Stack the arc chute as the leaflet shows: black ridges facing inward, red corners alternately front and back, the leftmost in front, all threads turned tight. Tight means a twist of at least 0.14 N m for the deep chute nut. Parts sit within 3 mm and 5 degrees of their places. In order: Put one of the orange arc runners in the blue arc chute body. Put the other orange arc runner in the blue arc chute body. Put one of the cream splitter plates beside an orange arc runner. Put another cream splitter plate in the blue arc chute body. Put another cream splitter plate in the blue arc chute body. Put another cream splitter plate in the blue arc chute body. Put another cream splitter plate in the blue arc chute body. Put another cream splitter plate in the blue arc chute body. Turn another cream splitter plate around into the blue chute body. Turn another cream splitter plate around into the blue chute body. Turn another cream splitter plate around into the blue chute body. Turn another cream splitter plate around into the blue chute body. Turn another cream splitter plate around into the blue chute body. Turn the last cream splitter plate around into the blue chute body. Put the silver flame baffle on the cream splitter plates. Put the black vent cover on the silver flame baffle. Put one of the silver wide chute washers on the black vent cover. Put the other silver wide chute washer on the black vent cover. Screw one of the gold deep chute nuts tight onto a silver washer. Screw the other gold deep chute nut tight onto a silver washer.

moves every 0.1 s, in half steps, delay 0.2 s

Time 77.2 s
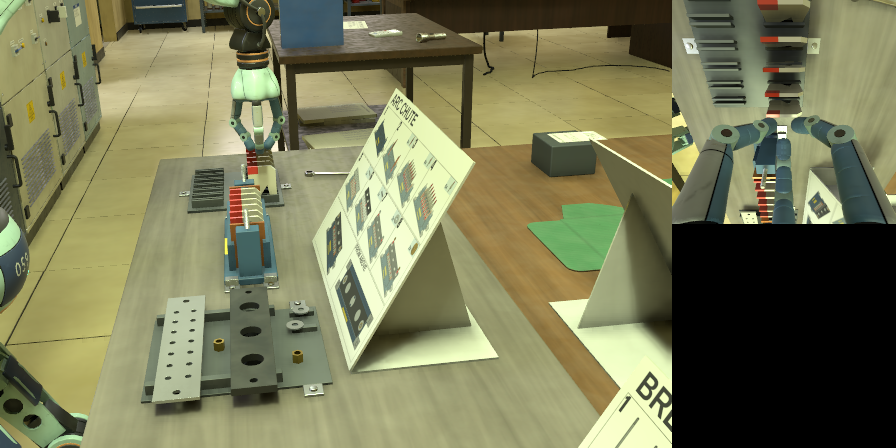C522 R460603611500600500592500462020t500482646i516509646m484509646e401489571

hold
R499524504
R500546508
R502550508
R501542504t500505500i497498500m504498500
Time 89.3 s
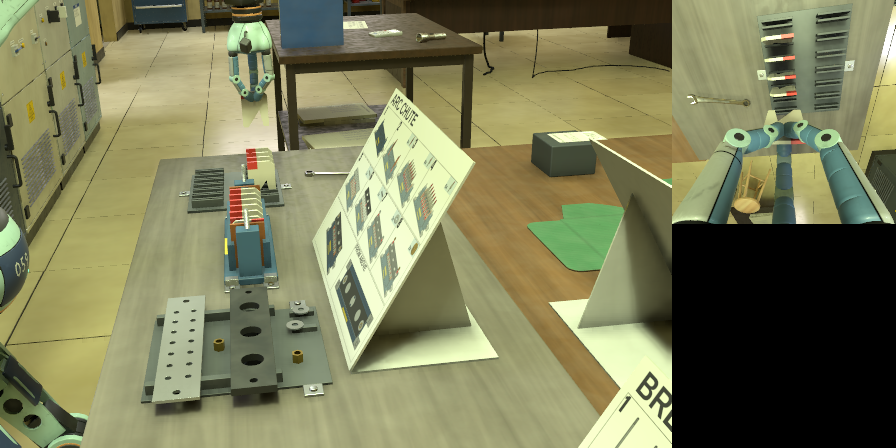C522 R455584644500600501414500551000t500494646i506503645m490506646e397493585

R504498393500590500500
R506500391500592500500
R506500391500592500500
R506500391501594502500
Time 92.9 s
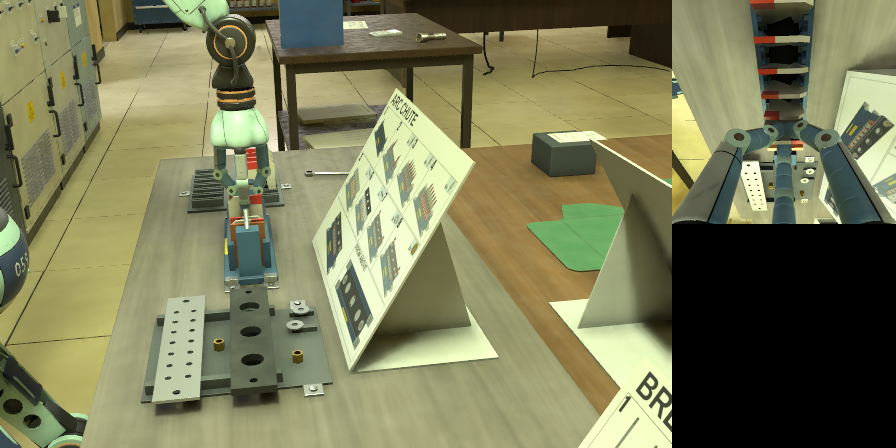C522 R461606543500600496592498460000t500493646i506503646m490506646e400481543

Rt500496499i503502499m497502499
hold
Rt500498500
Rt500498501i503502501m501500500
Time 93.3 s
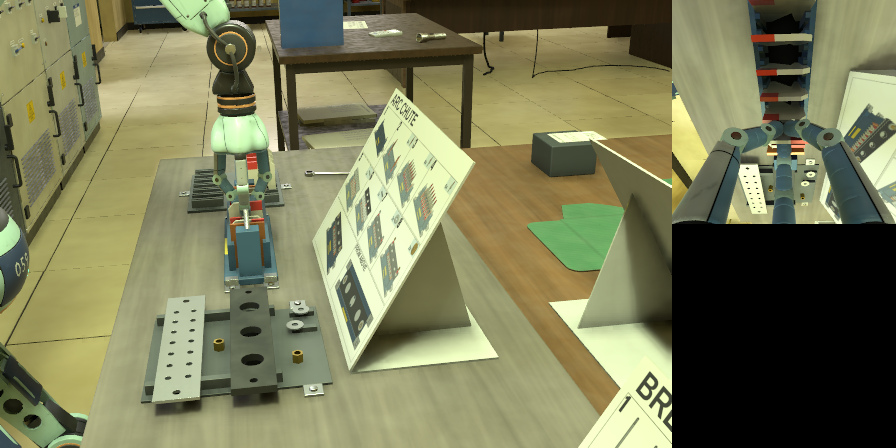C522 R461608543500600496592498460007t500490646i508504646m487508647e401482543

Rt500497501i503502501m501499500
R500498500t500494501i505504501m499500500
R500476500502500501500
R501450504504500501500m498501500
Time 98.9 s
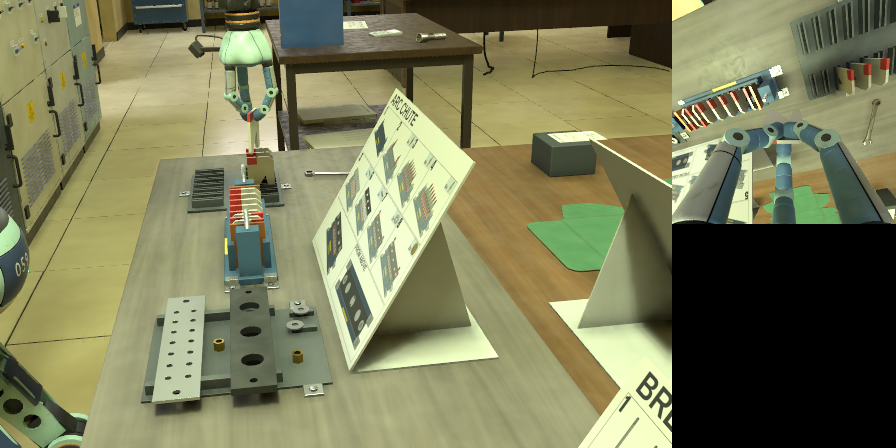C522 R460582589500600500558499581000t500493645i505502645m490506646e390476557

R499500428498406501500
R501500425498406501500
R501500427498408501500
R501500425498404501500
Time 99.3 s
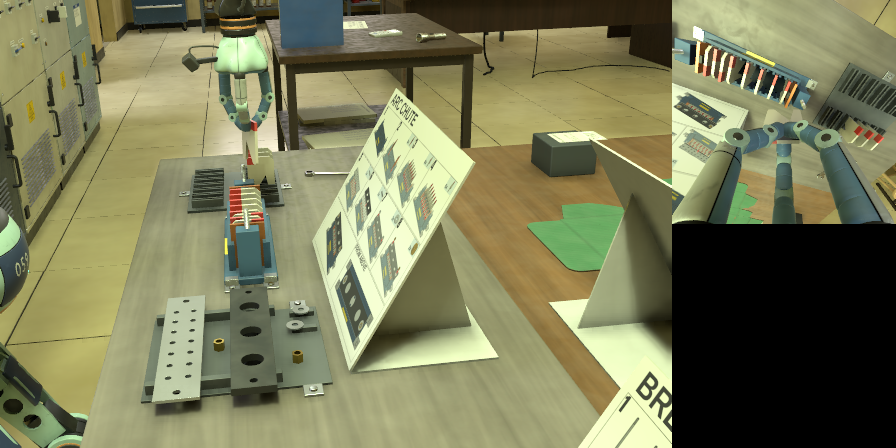C522 R460582573500600501490499599000t500493645i505502645m490506646e388474551

R500500430498408499500
R499502436498416499500
R501516450498434501500
R501532465498454501500
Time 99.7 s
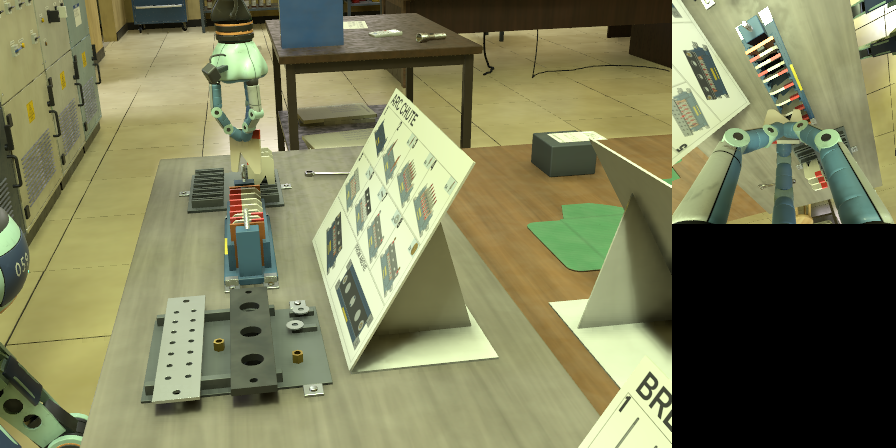C522 R460582557500600500428500569000t500493645i505502645m490506646e387473546

R501542481500474500500
R501542496
R500530500
R500510500
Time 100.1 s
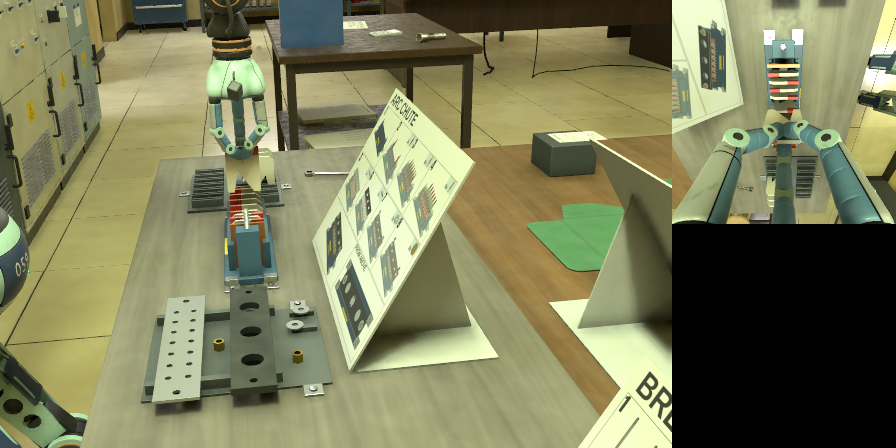C522 R461588548500600501407500538000t500493645i505502645m490506646e390474543

hold
hold
R499518498504502499500
R499538496508502500500
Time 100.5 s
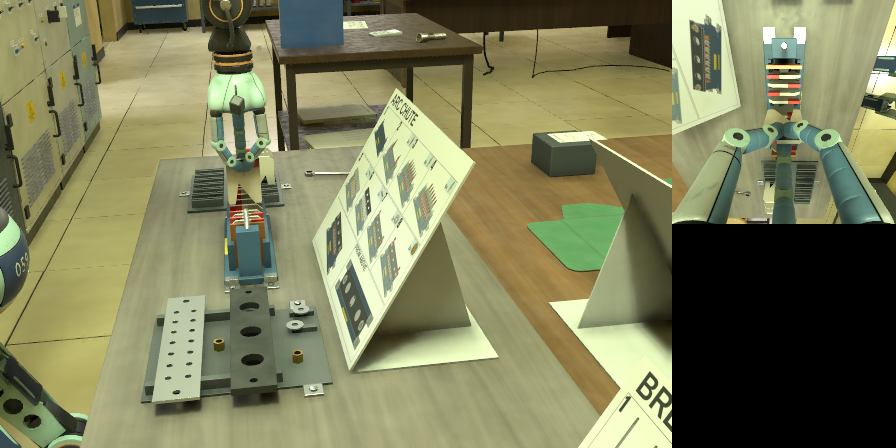C522 R461592548500600500407500537000t500493645i505502645m490506646e392475544

R499542496506502500500
R499536498
R498526501
R500520500
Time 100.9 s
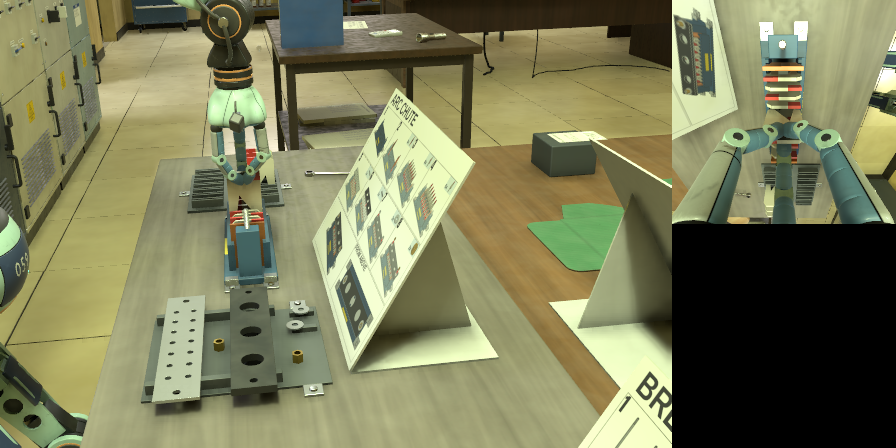C522 R460598548500600504408498539000t500493645i505502645m490506646e395477543

R500512500
hold
hold
R501516502
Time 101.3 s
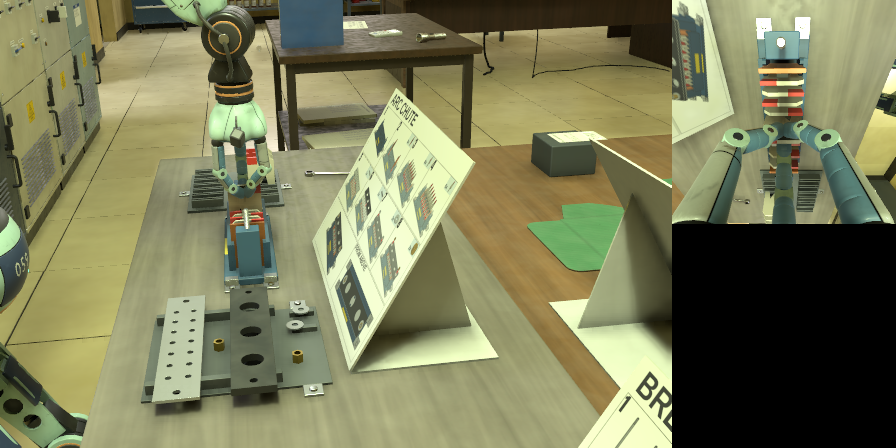C522 R460603548500600504408498539000t500493645i505502645m490506646e398479543

R501530502496498501500t500512493i484491489m518490489
R501524502t500504498i494497497m507496497
R501510502t500499500i501500500m499500500
Rt500497500i502502500m498501500
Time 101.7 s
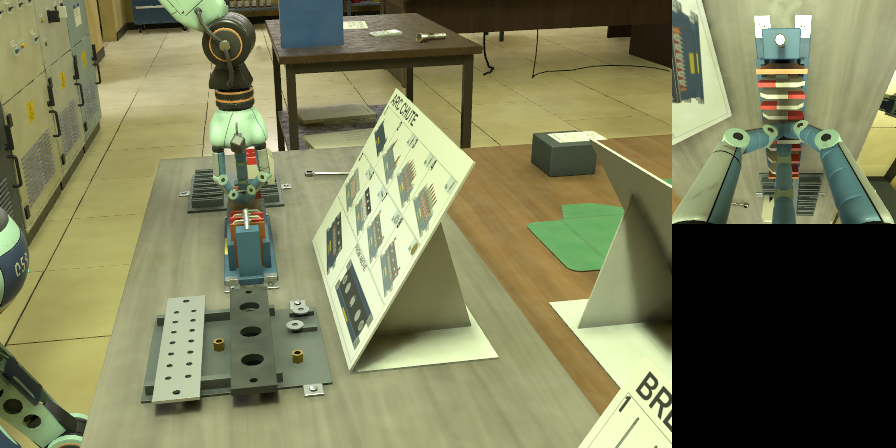C522 R460606548500600503408499538001t500493645i505502645m490506646e400481543

Rt500497499i503502499m497502499
hold
hold
Rt500498501i503502501m501500500
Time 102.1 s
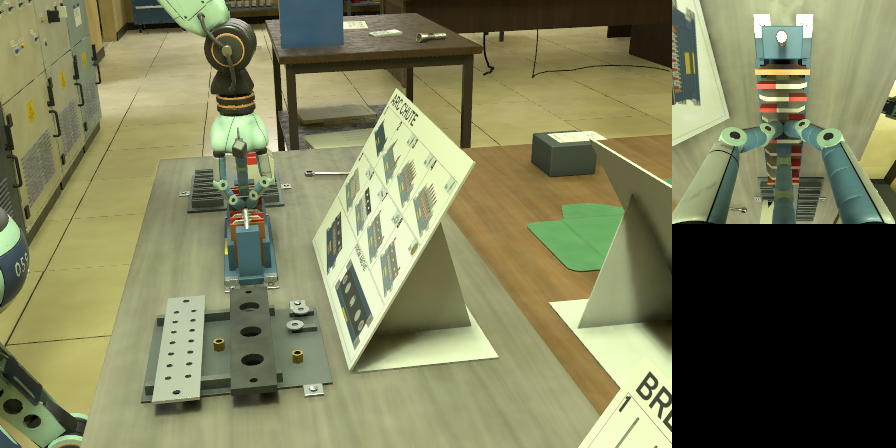C522 R460608548500600503408499538007t500490645i508504646m487507647e400481543

Rt500497501i503503501
R500496500t500494501i506504501m499501500
R500474500t500495501m498501501
R499452504498500499500
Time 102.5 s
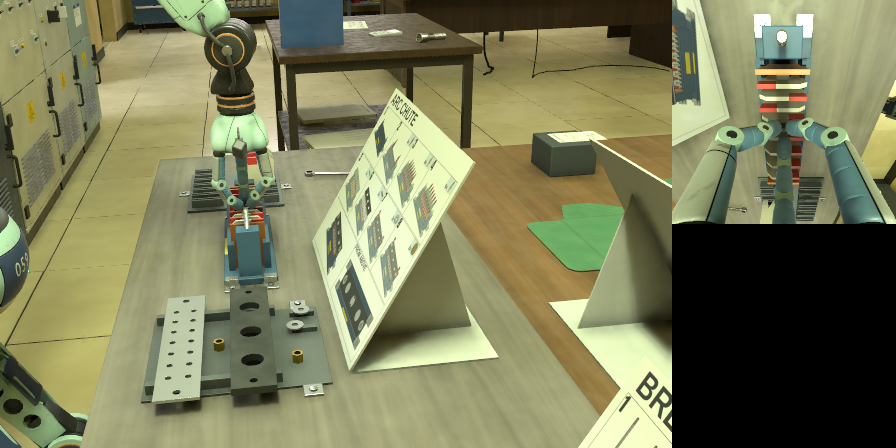C522 R460608548500600503408499538011t500487646i511506646m486508646e400481543

R499448534496500499500
R497460567496500501500
R498476594
R497494604
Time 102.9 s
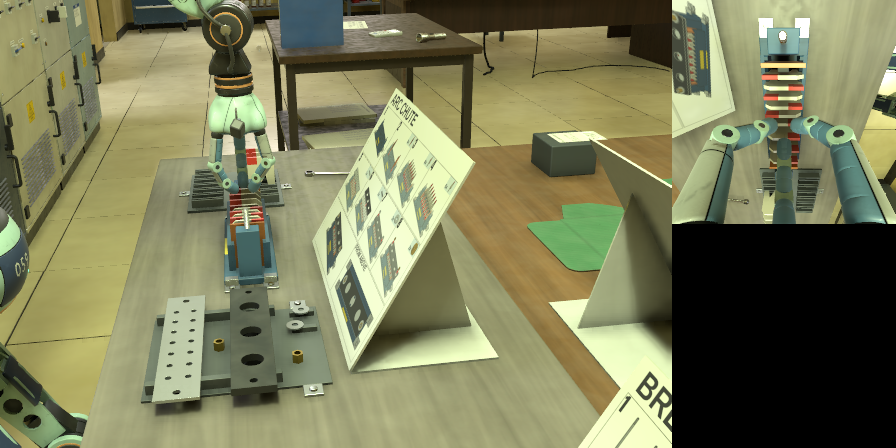C522 R460599551501600501408500538019t500483646i515509646m485509647e395478545

R497500613
R498500615
R495500613
R495502613
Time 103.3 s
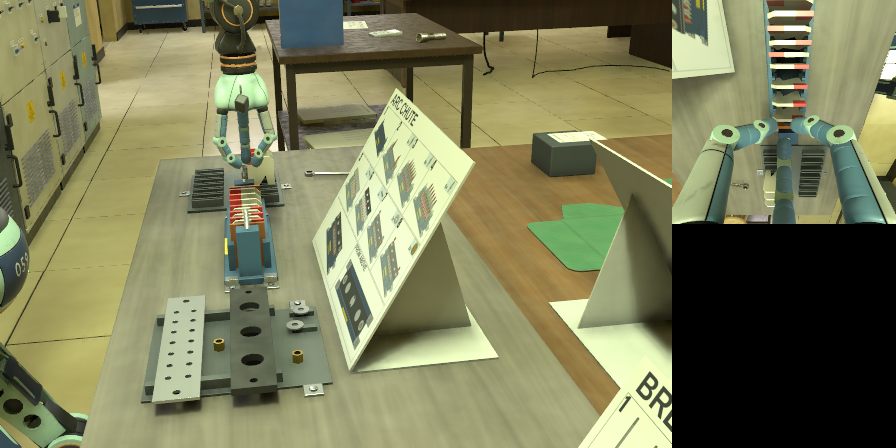C522 R459596573500600500408500538019t500483646i516509646m485509647e395478553

R497500611
R497500611
R497500611
R497500611
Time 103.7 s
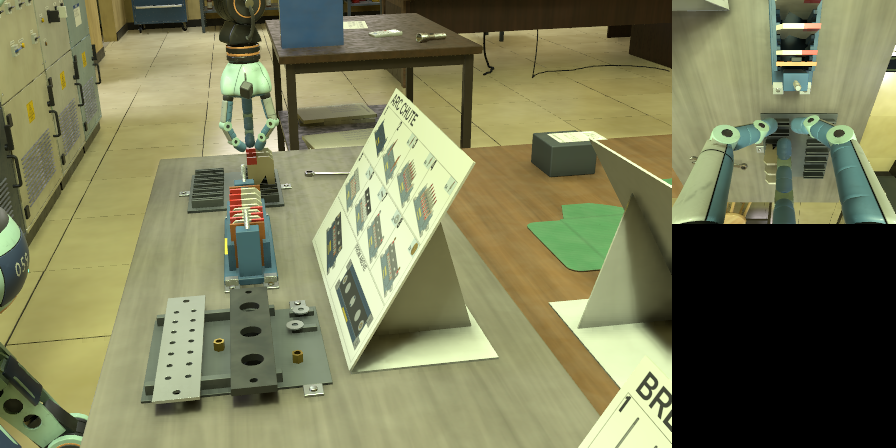C522 R458596598500600499407500538019t500483646i516509646m485509647e396482564

R497500611
R496502609
R497504604
R498510592
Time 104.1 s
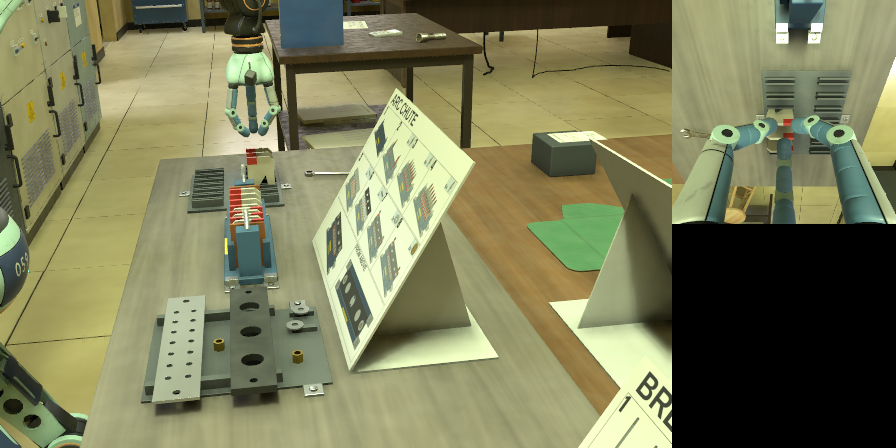C522 R457596623500600499407500538019t500483646i516509646m485509647e398489576

R499524556
R499536521
R501526504
hold
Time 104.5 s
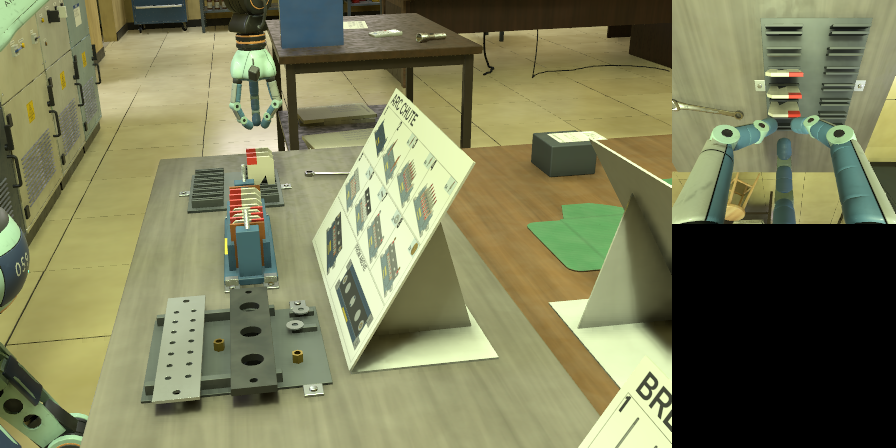C522 R456599642500600499407500538019t500483646i516509646m485509647e400498587

hold
hold
R499516498
R499532496
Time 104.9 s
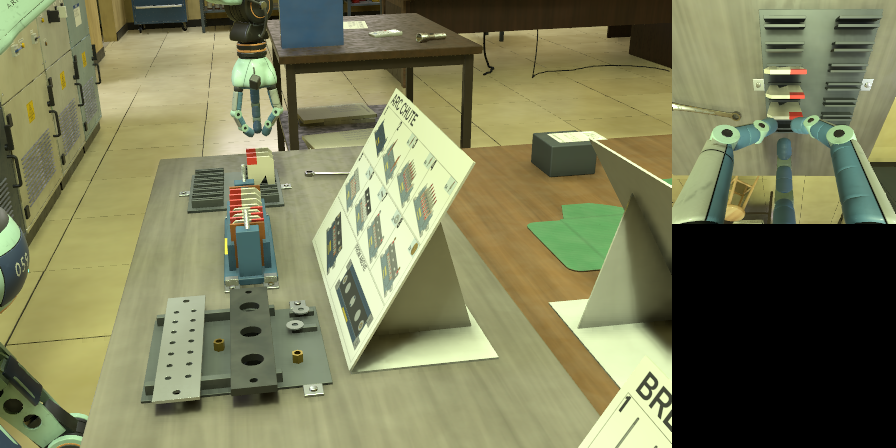C522 R456602642500600500407500538019t500483646i516509646m485509647e401500588

R501538496
R501536496
R499530498
R499526498t500505500i496498500m505497500
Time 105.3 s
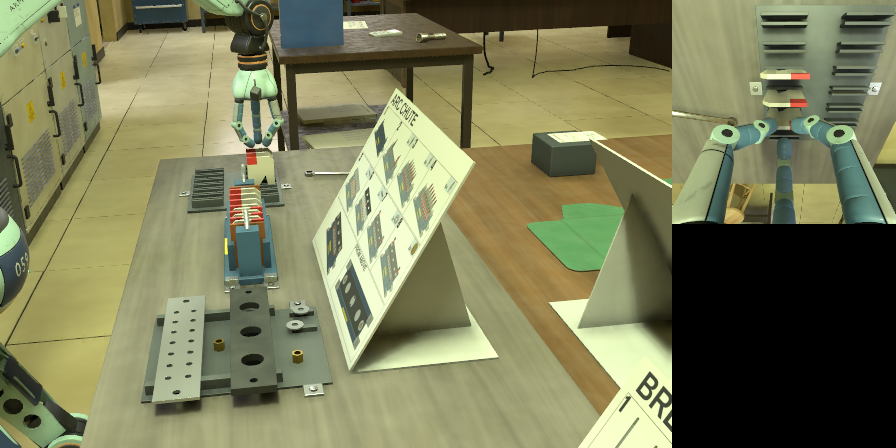C522 R456609642500600500407500538019t500483646i516509646m485509647e402502588

R500518500
R500510500t500505500i496498500m505497499
Rt500505500i496498500m505497499
Rt500499500i496498500m501499500
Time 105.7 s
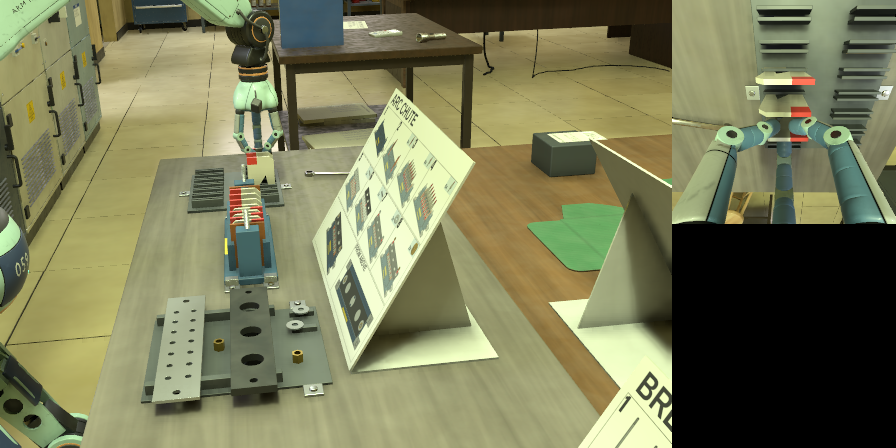C522 R456614641500600500407500538012t500487647i513507646m488507647e404504589

Rt500499500i496498500
Ri495497500
Ri495497500
Rt500505498i494497496m507496496
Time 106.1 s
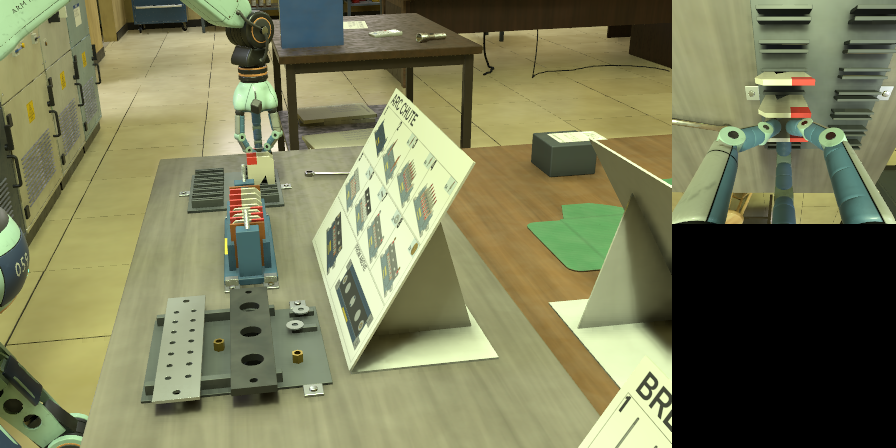C522 R456614641500600500407500538009t500487647i510505647m489506647e404504589

R500498500t500512494i486493490m516491490
R500480500t500518490i479489483m524487483
R500456500t500517490i479490484m525486482
R500430500
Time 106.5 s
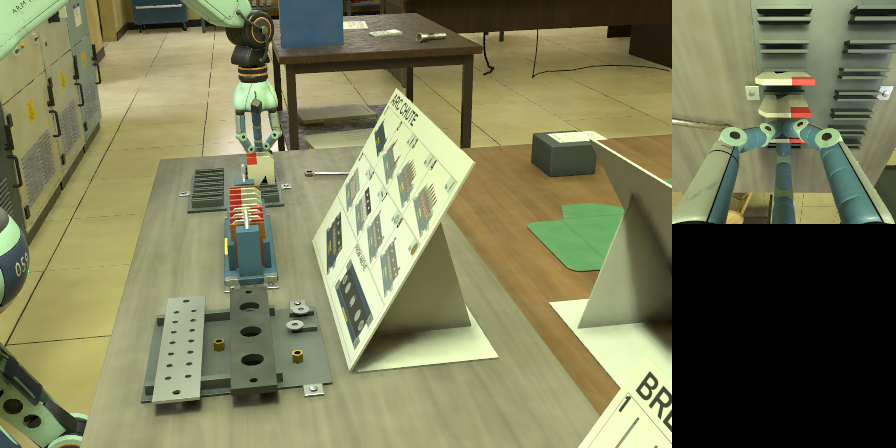C522 R456614641500600500407500538002t500491645i506502645m490505646e404504589

R499414498t500515491
R499404496500504500500
R499406490500510500500
R500428477500524500500
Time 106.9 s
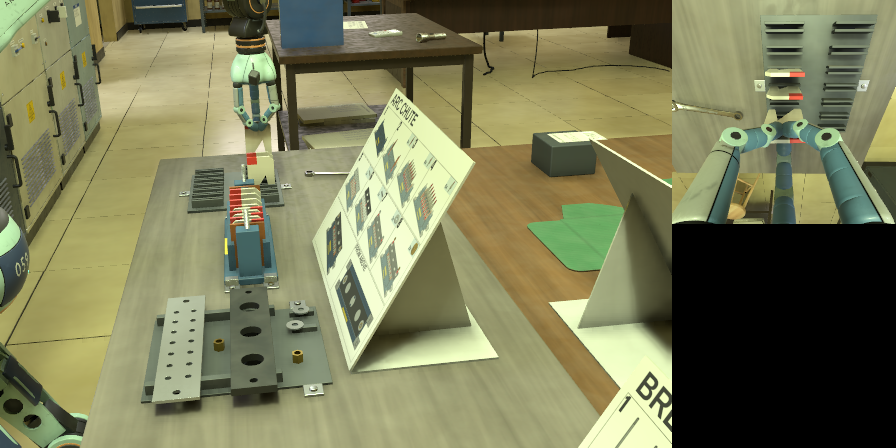C522 R456597641500600500408500538001t500492645i506501645m491505646e400498586

R502450462500540500500
R501472444501560502500
R503486427501578502500i479492486
R503496418498586501500
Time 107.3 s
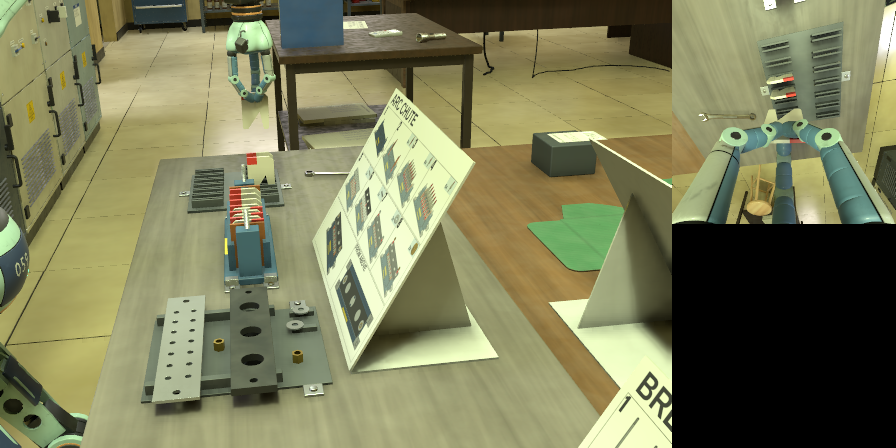C522 R456583635501600501419500559001t500492645i506501645m491505646e396490580

R502498415498590501500
R501500413500594500500
R501500413500592500500
R502500415501592502500
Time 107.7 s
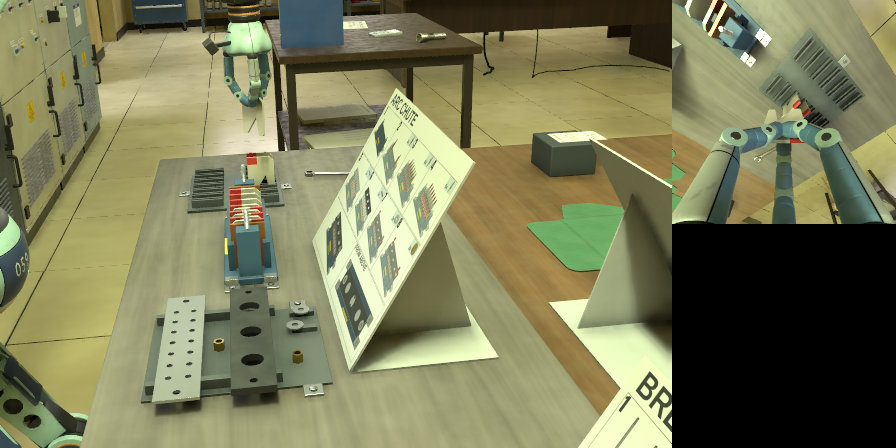C522 R457582616500600500474500597001t500492645i506501645m491505646e393483571

R502500415501592502500
R503500412500594500500
R503500412498592501500
R502500415498592501500i479493486m524485482
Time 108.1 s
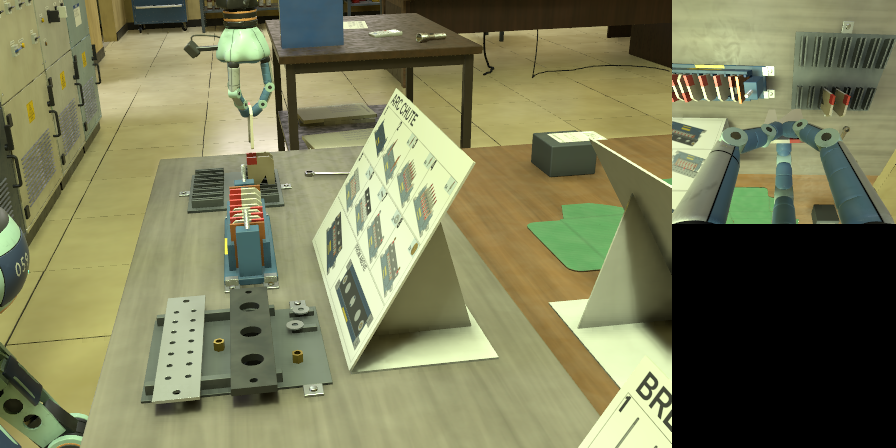C522 R458582597500600501544499590001t500492645i506501645m491505646e391478561

R502498415500592500500
R502500415500592500500
R502500415500592500500
R502500417498590501500
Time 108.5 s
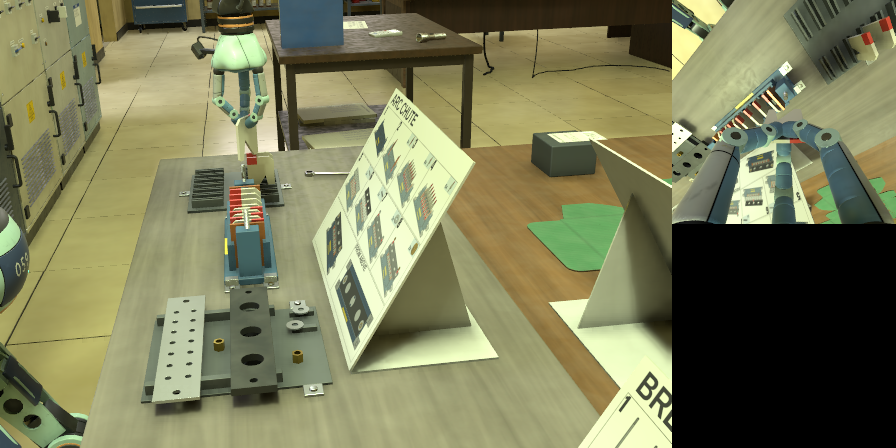C522 R458582578500600501592500540001t500492645i506501645m490505646e388474554

R502502423498582501500
R501518442500562500500
R500534461500542500500
R501544481498522501500i479494486
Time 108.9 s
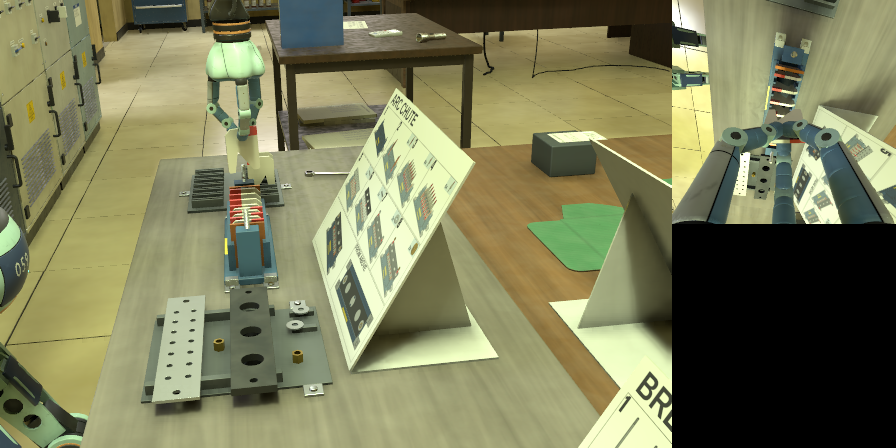C522 R459583560500600500597500476001t500492645i506501645m490505646e387473547

R501542496
R501526502
hold
hold
